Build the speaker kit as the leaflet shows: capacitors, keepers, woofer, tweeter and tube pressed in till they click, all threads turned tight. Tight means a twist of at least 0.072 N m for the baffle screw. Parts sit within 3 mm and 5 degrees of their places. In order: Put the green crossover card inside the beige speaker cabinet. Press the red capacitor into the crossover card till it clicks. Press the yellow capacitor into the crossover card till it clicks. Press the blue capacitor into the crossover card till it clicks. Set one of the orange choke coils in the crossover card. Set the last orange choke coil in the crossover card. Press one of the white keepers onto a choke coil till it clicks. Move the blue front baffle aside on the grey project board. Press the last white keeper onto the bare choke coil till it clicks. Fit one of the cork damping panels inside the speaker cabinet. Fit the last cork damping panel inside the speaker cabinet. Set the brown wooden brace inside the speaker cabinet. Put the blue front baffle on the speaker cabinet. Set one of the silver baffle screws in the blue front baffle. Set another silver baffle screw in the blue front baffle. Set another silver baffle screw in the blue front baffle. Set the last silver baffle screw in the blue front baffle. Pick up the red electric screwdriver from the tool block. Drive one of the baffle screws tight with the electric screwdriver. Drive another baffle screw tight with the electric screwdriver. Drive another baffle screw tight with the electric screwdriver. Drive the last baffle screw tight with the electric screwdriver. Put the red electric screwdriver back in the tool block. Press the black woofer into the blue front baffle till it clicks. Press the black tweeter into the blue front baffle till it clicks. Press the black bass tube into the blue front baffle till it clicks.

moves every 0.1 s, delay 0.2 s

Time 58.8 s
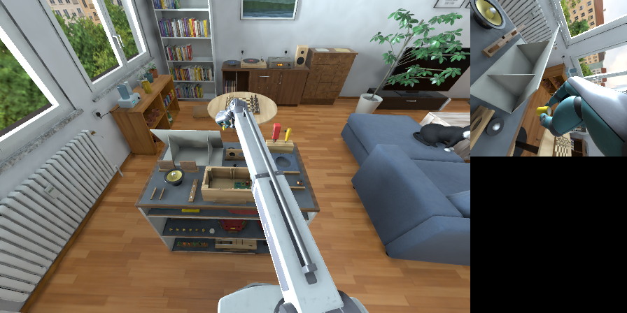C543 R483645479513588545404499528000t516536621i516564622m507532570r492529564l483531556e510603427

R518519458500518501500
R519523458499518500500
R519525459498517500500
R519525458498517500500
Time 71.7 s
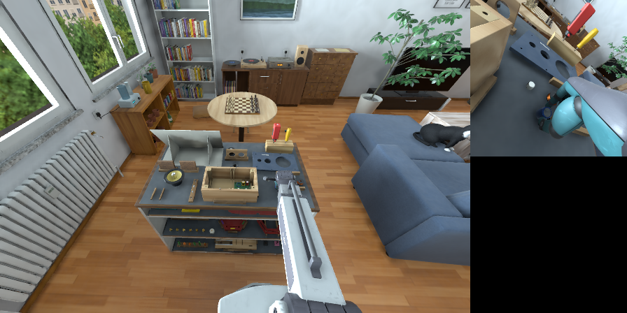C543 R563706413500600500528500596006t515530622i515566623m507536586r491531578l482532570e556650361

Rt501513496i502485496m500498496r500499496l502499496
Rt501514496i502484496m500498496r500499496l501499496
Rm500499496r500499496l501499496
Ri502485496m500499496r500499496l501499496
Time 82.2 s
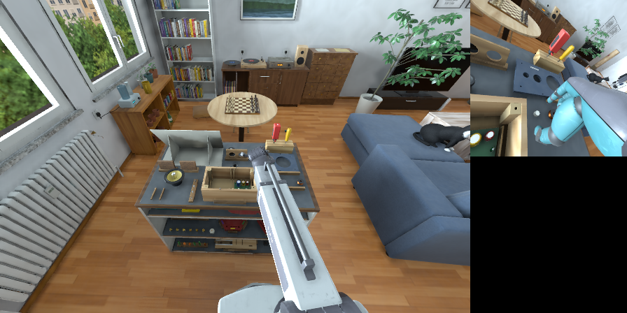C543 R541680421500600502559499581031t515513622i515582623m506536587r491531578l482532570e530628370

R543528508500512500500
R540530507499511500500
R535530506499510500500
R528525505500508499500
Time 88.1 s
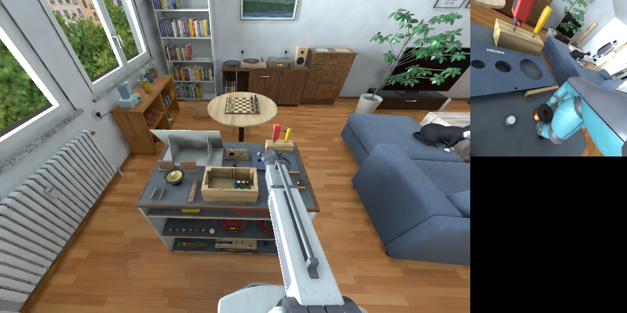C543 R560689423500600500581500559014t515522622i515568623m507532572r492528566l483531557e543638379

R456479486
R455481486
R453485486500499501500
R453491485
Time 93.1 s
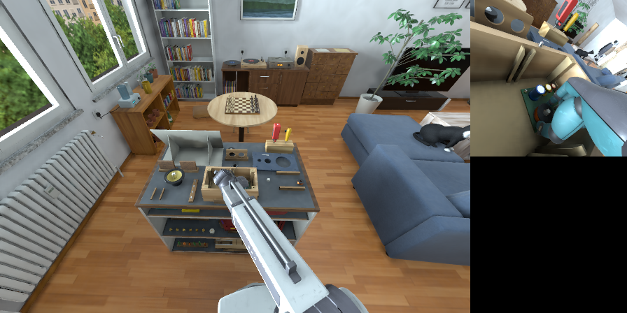C543 R506706404499600501580500560014t515522622i515568623m507533570r492529564l483531556e497650362

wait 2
R501500500t500512497i501488498
R501499500t500502500i500498500r500500499
Rt500499500i500501500r500500499
R501498501r499500500
Rt500499500i500501500r499500500
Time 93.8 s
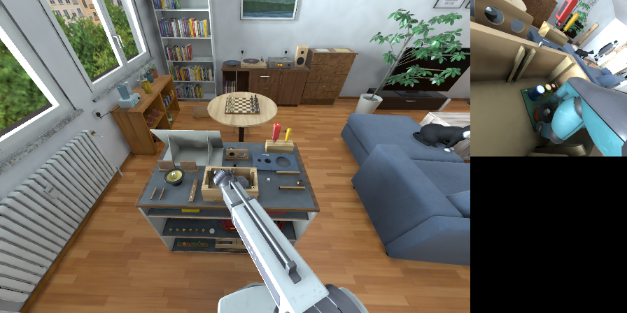C543 R506706404499600501580500560016t515521622i515569623m507533570r492529564l483531556e497650362

R501498501i500501500r500500499
Rt500496500i500504500r501500500
Rt500493500i500509500m500501505r500500503l500500502
Ri500510500m499501510l500499506
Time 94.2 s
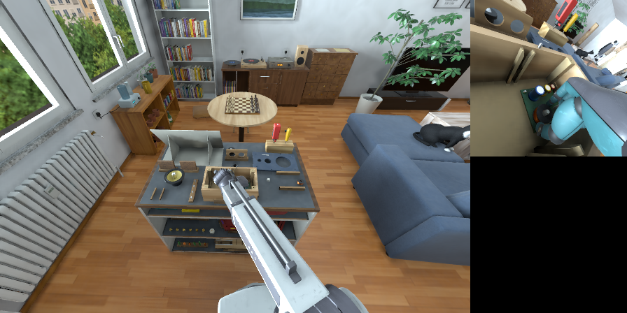C543 R506705404499600501580500560018t515519622i515571623m507533570r492529565l483531557e497649362

Rt500497500i500506500m499500510r499501509l499500507
Rt500501500m499502509l500501510
R501496500t500504499i500501500m500503508r499502508l500502509
R501484500t500500499i500504500m500503506
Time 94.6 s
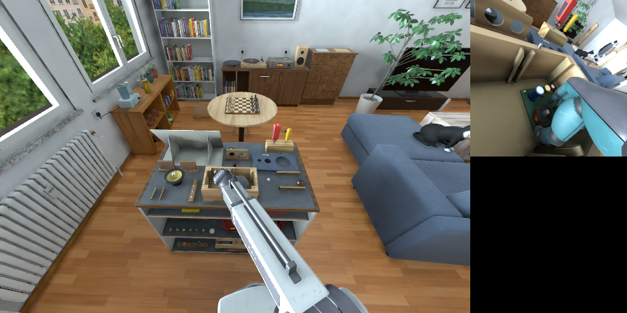C543 R506705404499600501580500560029t515513622i515580623m507533580r492529572l482531563e497649362

R501471501t500501500i500503500r500501502
R502460501t500506499i500495500m500500499r500500498l501500500
R505455501t501515498i501485500m500498496r501499496l501500497
R512455503499499499500t502522495i502478498m500498496r500499496l501499496
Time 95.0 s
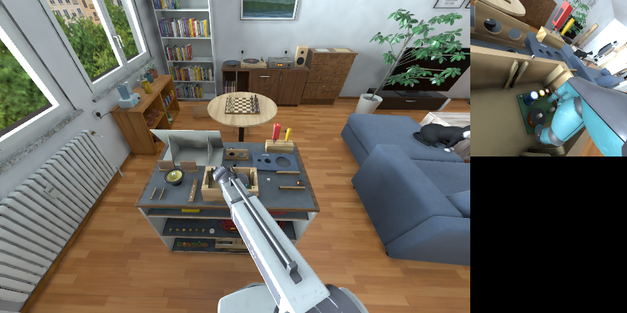C543 R506696404499600501580500560030t515515622i515583623m506536587r491531578l482532570e497644362

R524463506498498498500t500492501i500506500m500501502r500500501l500501502
R539479509496497498500l500501502
R550493511495497497500
R553499512495496496500l500500502
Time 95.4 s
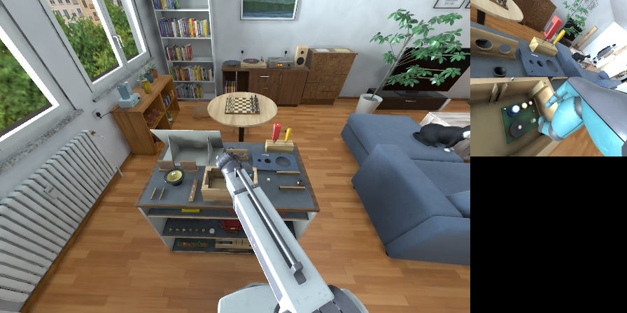C543 R513679406501600499579500562015t516524621i516573623m507536585r491531577l482532568e502629362

R552500512496496496500
R552502512496496496500
R552504512496496496500
R553506512496496495500
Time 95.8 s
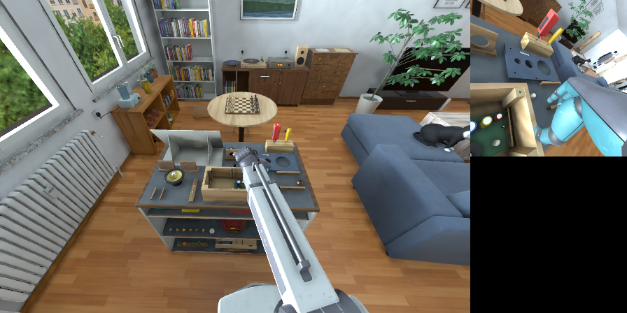C543 R535678411506600492575501566031t515513622i515582623m507537587r491531578l482532570e518627368

R552509512496496495500
R551512511496496495500
R550515511496496496500
R550517511496496496500
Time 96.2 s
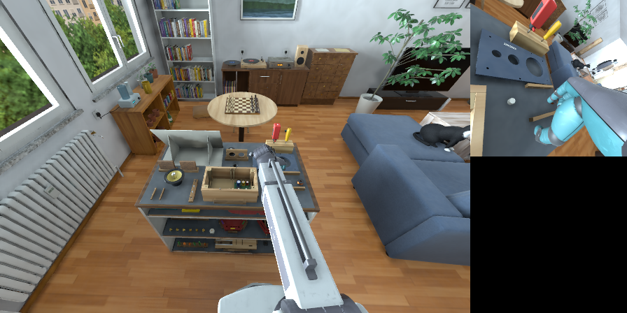C543 R558681416513598486571501570031t515513622i515582623m507537587r491531578l482532570e535629374

R549520511497496495500
R548523511497496495500
R546524511497496496500
R544525510497496496500
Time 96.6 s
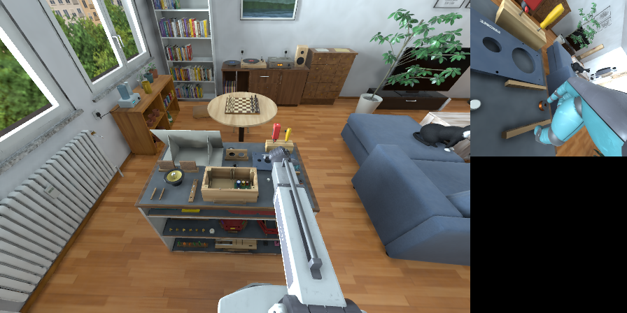C543 R579688420520596482567501575031t515513622i515582623m507537587r491531578l482532570e551635380

R539523509497497496500
R531520507498498497500
R520513505499498498500
R510507503
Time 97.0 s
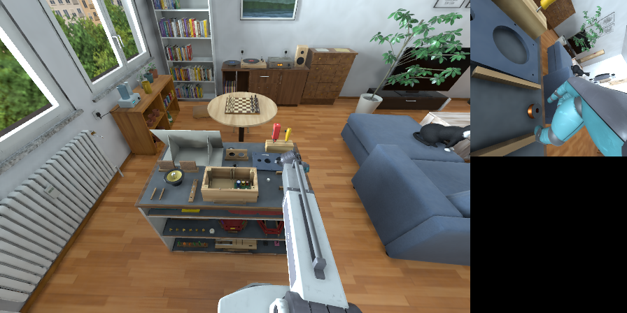C543 R597698424525594478563501578031t515513622i515582623m507537587r491531578l482532570e565644386

hold
hold
hold
hold
hold
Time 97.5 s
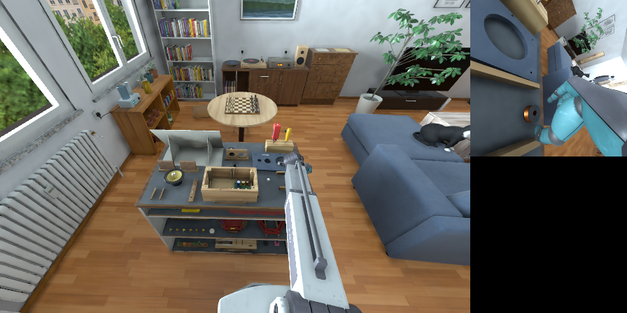C543 R601701425527594478562501578031t515513622i515582623m507537587r491531578l482532570e569648388

R499500500
hold
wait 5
R501510501500500499500
R501520501500500498500
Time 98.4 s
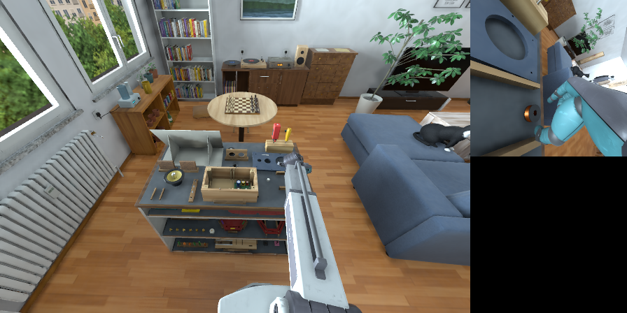C543 R600701425527594478562500578031t515513622i515582623m507537587r491531578l482532570e568648388

R500522501
R500518500
R500511500
hold
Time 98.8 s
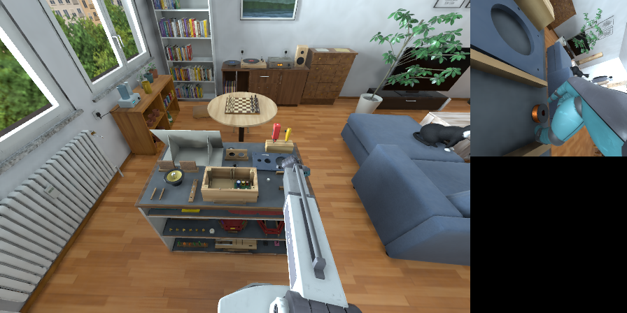C543 R601708425529593478562499578031t515513622i515582623m507537587r491531578l482532570e568654388

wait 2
R501500501t500503500i500499500
Rt500504500i500498500
hold
Ri500497500
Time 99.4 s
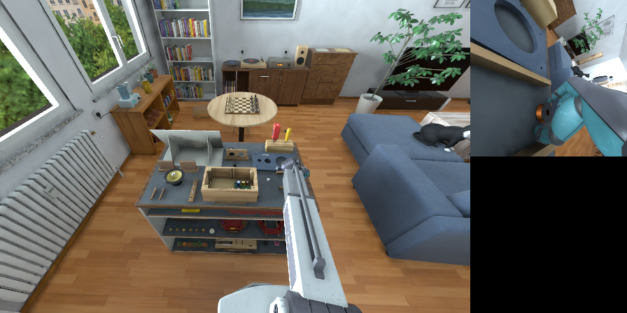C543 R601710425529593478562499578031t515514622i515582623m507537587r491531578l482532570e568656388

Ri500497500
Rt500501500
Rt500502500i500498500
Ri500497500
Rt500502500
Rt499502500i499495500
Rt499504500i499493500
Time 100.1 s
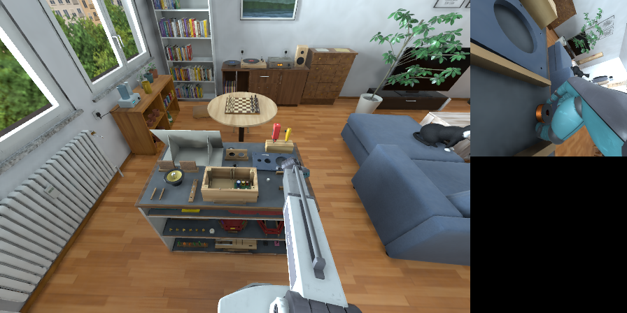C543 R601710425529593478562499578023t516519622i516576623m507537587r491531578l482532570e568656388

Ri500492500
Rt500504500i500496500
Rt501503499i501493499
Rt501511497i502487498m500498497r500499497l501500498
Rt502517495i503480496m500498496r500499496l501499496
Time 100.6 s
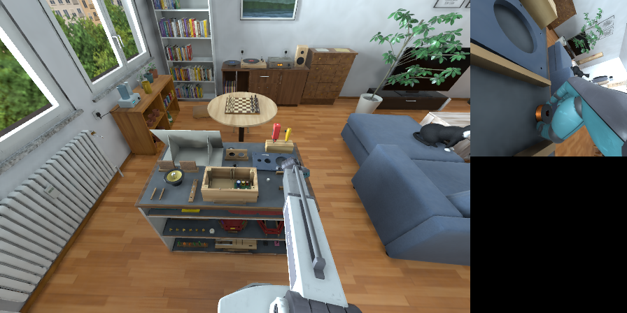C543 R601710425529593478562499578018t515521622i515570623m507537587r491531578l482532570e568656388

Rt502520495i503480496m500498496r500499496l502499496
Rm500498496r500499496l501499496
Rm500498496r500499496l501499496
Rm500499496r500499496l501499496
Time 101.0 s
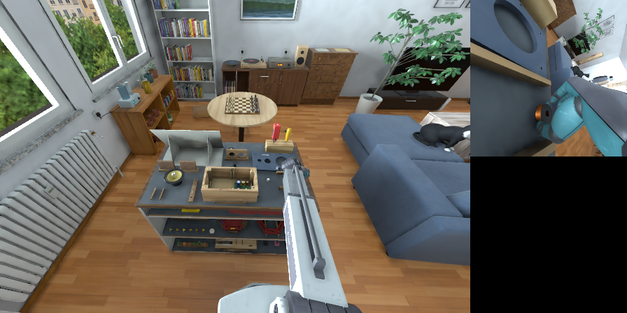C543 R601710425529593478562499578015t515522622i515568623m507535583r491530575l483531566e568656388

Rm500499496r500499496l501500496
R500492500m500499496r500499496
R499477500m500499496r500499496l500500498
R492463498m500499496r500499496l500500498
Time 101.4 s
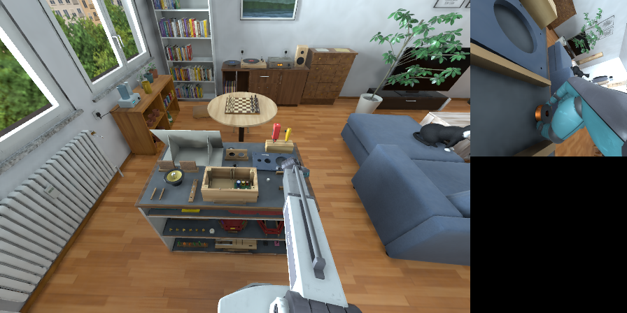C543 R601710425529593478562499578014t515522622i516568623m507533578r492529570l484530560e568656388

R482456496500499500500m500499496r500500496
R471460493499497500500
R461470490499496500500m500500497r500500497l500501499
R453479489500496500500
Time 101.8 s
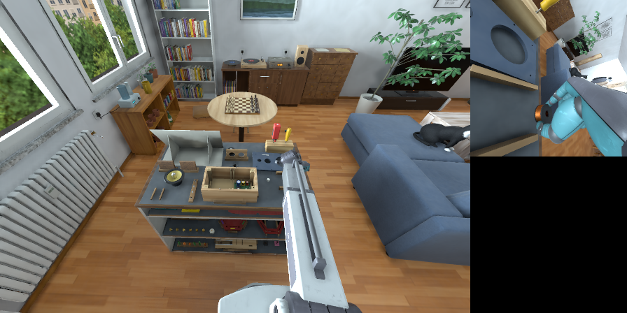C543 R595694424529593479561499579014t515521622i516568623m507532573r492528567l483530558e565644386

R449484488500496501500
R448487488499495501500
R449488488499495501500m500501499r500501498
R448488488500496501500
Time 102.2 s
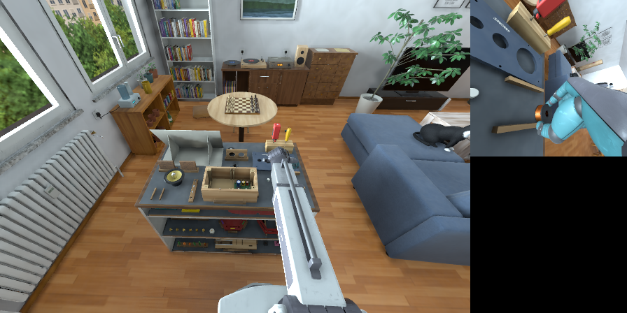C543 R575685418530593481556499583014t515521622i516568623m507532571r492528565l483531556e549635379

R448488488500496501500
R448489488500495501500
R448488488499495501500
R448488488499496501500
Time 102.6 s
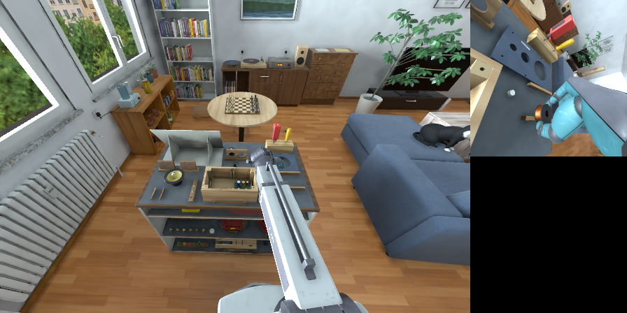C543 R552679413531593483550499587014t515521622i516568623m507533570r492529564l483531556e532630371

R448489489500496501500
R451495489500495500500
R454504490499496501500
R463516492499497501500
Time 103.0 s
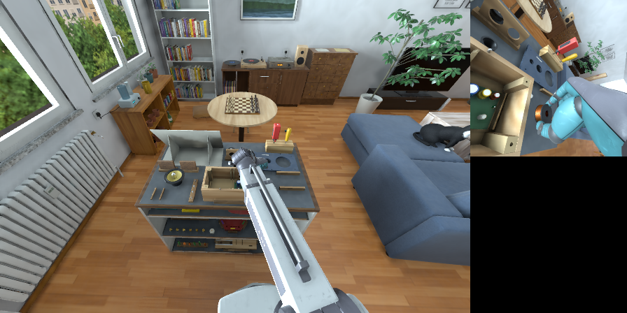C543 R530674407532594485543499590014t515521622i516568623m507533570r492529564l483531556e515626365

R476527495500498501500
R488534498
R495535500500499501500
R499532501
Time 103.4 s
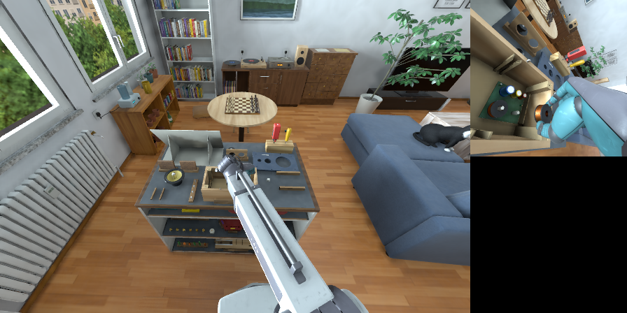C543 R516683403533594486540500592014t515521622i516568623m507533570r492529564l483531556e503631360

R501527501
R501519500
hold
R501501501
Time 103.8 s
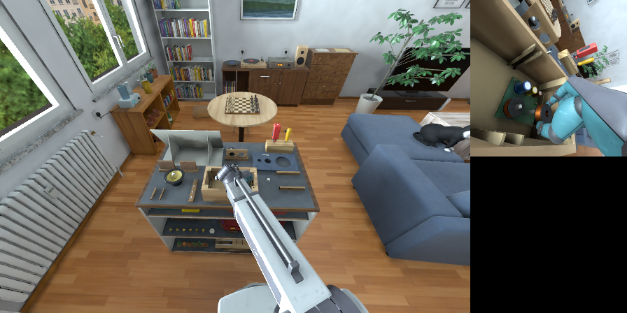C543 R515696403532594486539500592014t515521622i516568623m507533570r492529564l483531556e502642360

hold
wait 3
R502500500
hold
R502499501
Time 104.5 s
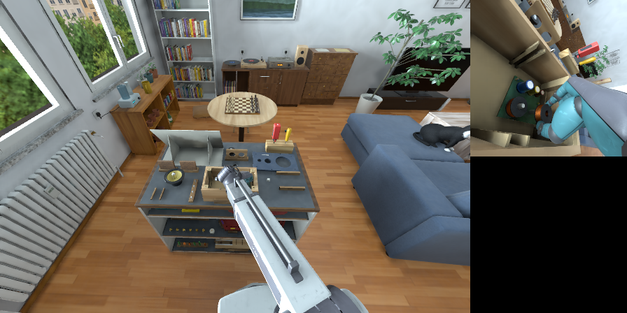C543 R515697403532594486539500592014t515521622i516568623m507533570r492529564l483531556e502644361

hold
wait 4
R501501501
R501503503
R501504504
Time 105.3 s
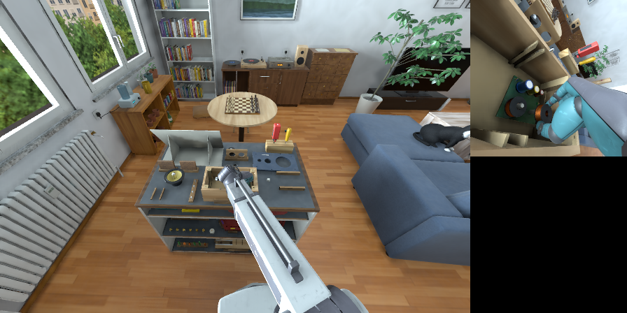C543 R516697403532594486539500592014t515521622i516568623m507533570r492529564l483531556e502644360

R501504504
R501504503
R501505502
R501506501
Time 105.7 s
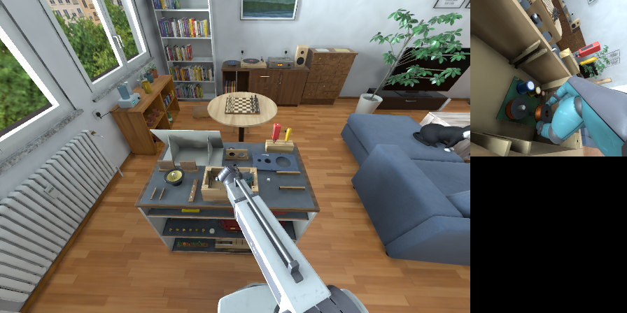C543 R516698405532594486539500592014t515521622i516568623m507533570r492529564l483531556e502645362

R501506500
R501505500
R501505501
R501505501
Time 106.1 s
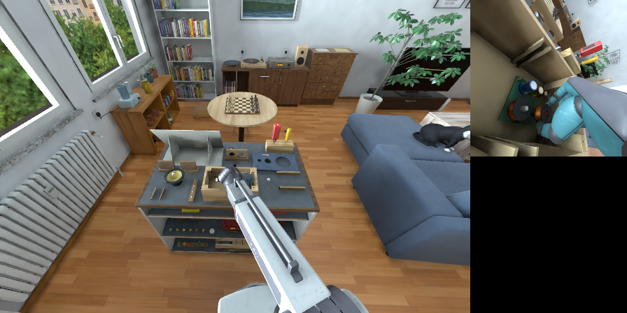C543 R516701405532594486539500592014t515521622i516568623m507533570r492529564l483531556e502647362

R501505501
R501505500
R501505500
R501505501
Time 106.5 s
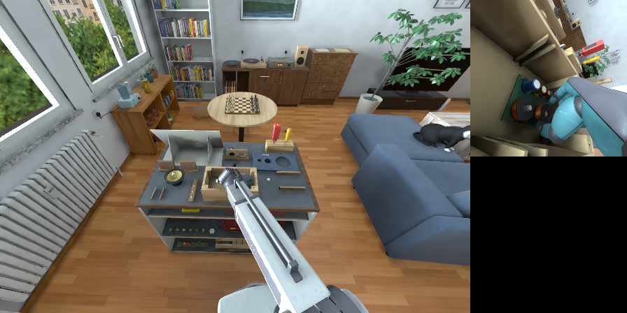C543 R516703405532594486539500592014t515521622i516568623m507533570r492529564l483531556e502649362

R501506501
R501506500
R501505500
hold
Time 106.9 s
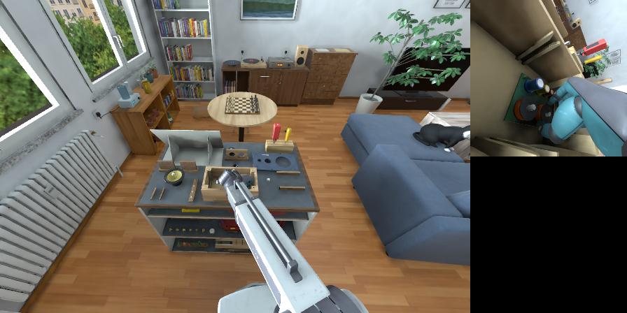C543 R516705405532594486539500592014t515521622i516568623m507533570r492529564l483531556e502651362

R501499501
Rt503519495
hold
hold
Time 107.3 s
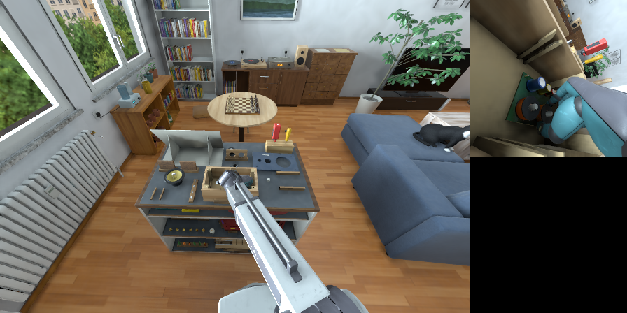C543 R516706405532594487539500592014t515522622i516568623m507533570r492529564l483531556e502652362

hold
hold
Rt501510498i501490499r500500499
R501499500t499500500i500501500r500500501
Rt500499500r499500500
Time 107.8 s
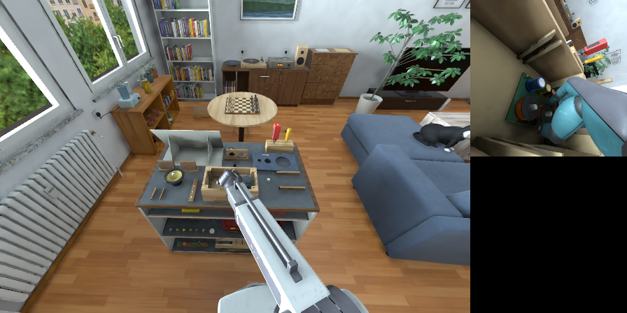C543 R516706405532594486539500592014t516521622i516568623m507533570r492529564l483531556e502651362

R501498501i500501500r500500499
Rt500500499i500501500r500500499
Rt500499500
R501499500t500496500i500505500m500500501r500500501
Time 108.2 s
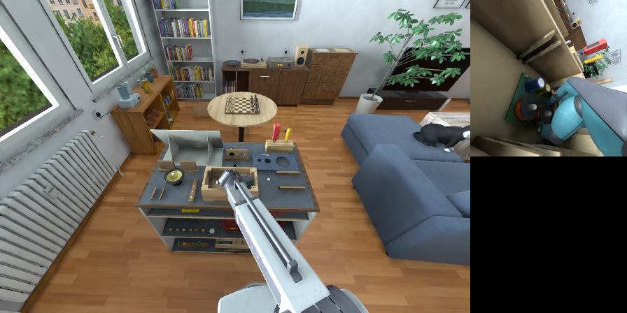C543 R516705405532594486539500592017t516519622i516570623m507533570r492528565l483531556e502651362

Rt500493500i500510500m500502505r500501506l500500502
Rt499492500i499511500m500501510l499500507
Rt499496500m499502512r499502509l499500510
R501498501t499502500i500504500m499502512r499502509l499501512
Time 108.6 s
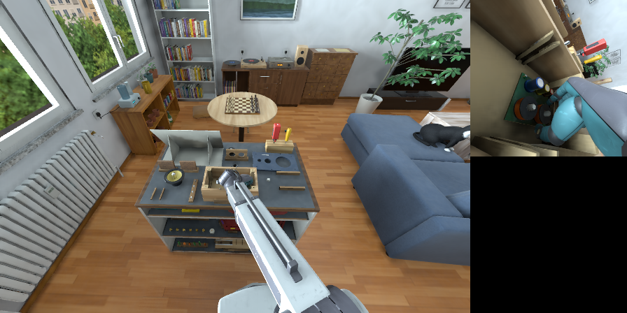C543 R516705405532594486539500592026t516514622i516577623m507534573r492529568l483531558e502651362

R501488501t500507500i500499500
R501476500t500510500i500494500r500501503
R501464500t500508500i500491500m500501501
R501455501t500501499i500498500r500500499
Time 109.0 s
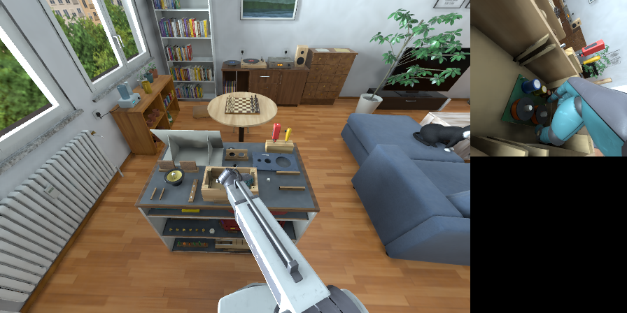C543 R516701405532594486539500592028t515516622i515581623m506536587r491531578l482532570e502649362

R502450501t502519495i502480497m500499497r500499496l501500498
R506451503500502501500t500495500i500497500m501500500r500500499l500501500
R518462510502507504500t499495501m500500501
R530476518503512507500t499494502m500501501
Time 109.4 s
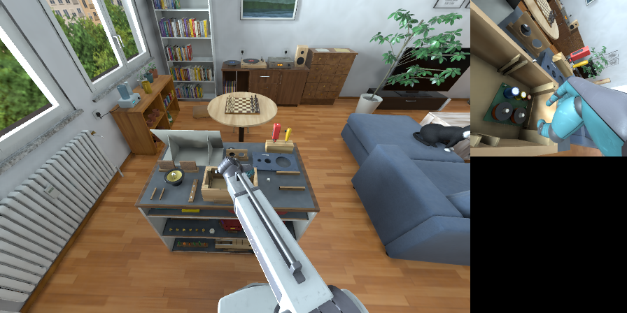C543 R516682405532594487539500592008t516529620i516567622m506536586r491531577l482532569e503634362

R537491523504514508500
R540501524506515508500
R539511523507515508500l501500501
R538519522507515508500
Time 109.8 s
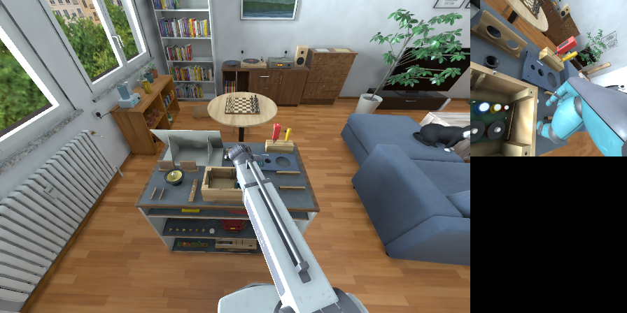C543 R526673411521597486552501585017t515522622i515572623m506536587r491531578l481533570e512624369

R536528522507515507500
R534534521507513506500
R530539518507512505500
R525539514506510504500
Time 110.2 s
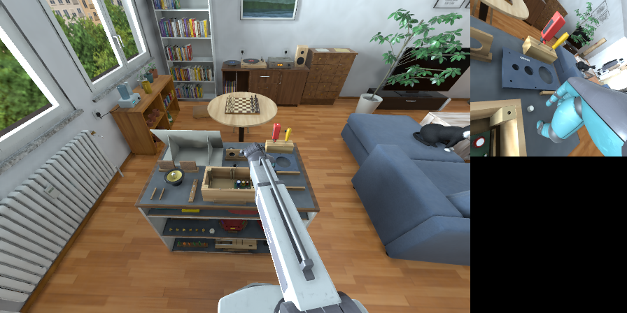C543 R543683423505600494572501570017t515523622i515572623m506537587r491532578l482532570e526629378

R516533509504506502500
R508526505502503501500
R503515502
hold
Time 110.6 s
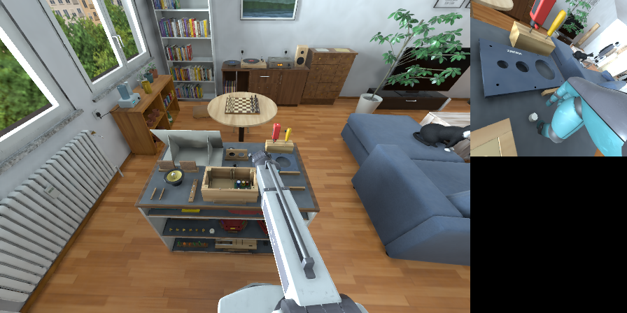C543 R551698428499600500580501560017t515523622i515572623m506537587r491532578l482532571e534643383

hold
hold
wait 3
R500510500
R500520500499500499500
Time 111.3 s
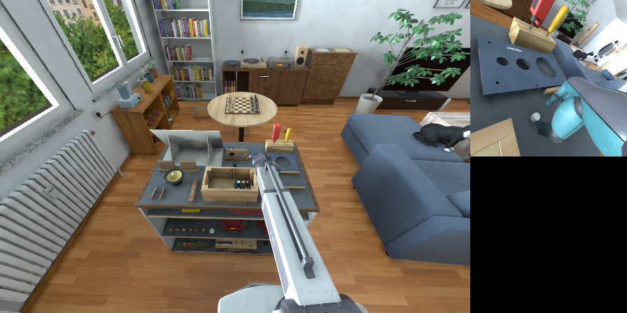C543 R552700428499600500580500560017t515523622i515572623m506537587r491532578l482532571e535646384

R500522500
R500518501
R501510501
R501504500
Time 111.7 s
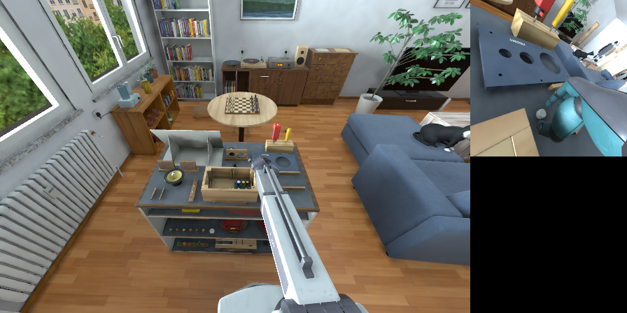C543 R552708428500600500580500560017t515523622i515572623m506537587r491532578l482532571e534651384

hold
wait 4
Rt500503500i500495500
R500501501t500505500i500493500
Ri500493499
